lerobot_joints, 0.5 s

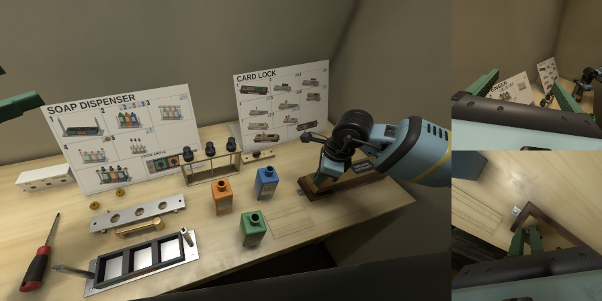R joints 82 63 -66 111 -106 90 -13, 451 -340 74, -1 0 -100, 85 -53 0, 13. L joints 43 51 18 133 -96 56 -9, 474 284 421, 76 -65 -7, -65 -75 -14, 110. Torso joints 425. Base. Head -7 48. Camera 182 -10 552, 66 -8 -74, -13 -99 0
{"right_j1.pos": 81.6, "right_j2.pos": 62.6, "right_j3.pos": -65.8, "right_j4.pos": 110.5, "right_j5.pos": -105.6, "right_j6.pos": 90.2, "right_j7.pos": -13.4, "right_grip.pos": 12, "left_j1.pos": 43.1, "left_j2.pos": 50.8, "left_j3.pos": 17.7, "left_j4.pos": 132.8, "left_j5.pos": -96.5, "left_j6.pos": 56.4, "left_j7.pos": -8.7, "left_grip.pos": 100, "t1.pos": 424.8, "forward.pos": 0.0, "left.pos": 0.0, "turn_left.pos": 0.0, "pan.pos": -7.2, "tilt.pos": 48.1}

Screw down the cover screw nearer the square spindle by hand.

{"right_j1.pos": 84.8, "right_j2.pos": 63.5, "right_j3.pos": -69.9, "right_j4.pos": 110.7, "right_j5.pos": -104.5, "right_j6.pos": 88.1, "right_j7.pos": -73.8, "right_grip.pos": 12, "left_j1.pos": 43.2, "left_j2.pos": 50.8, "left_j3.pos": 17.7, "left_j4.pos": 132.8, "left_j5.pos": -96.5, "left_j6.pos": 56.4, "left_j7.pos": -8.7, "left_grip.pos": 100, "t1.pos": 424.8, "forward.pos": -0.2, "left.pos": 0.0, "turn_left.pos": 0.0, "pan.pos": -7.2, "tilt.pos": 48.1}
